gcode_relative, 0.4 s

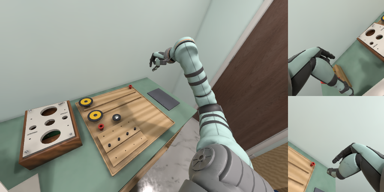R 520 -473 316, 34 -6 -94, 92 -18 34, 9, tips 13 24 104, 13 55 106, 5 37 62. L 500 245 322, 0 0 -100, -100 0 0, 61, tips 13 11 103, 13 -89 104, 5 -37 63. Base. Head -43 29. Camera 184 -62 527, 51 -60 -62, -66 -73 16

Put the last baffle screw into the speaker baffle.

T1 G91 G1 X-0.1 Y1.1 Z0.6 A-0.2 B0.0 C0.0 S9.4
T2 G91 G1 X-0.1 Y1.2 Z-0.3 A0.0 B0.0 C0.0 S61.0
M100 (base) 0.2 -46.9 0.0
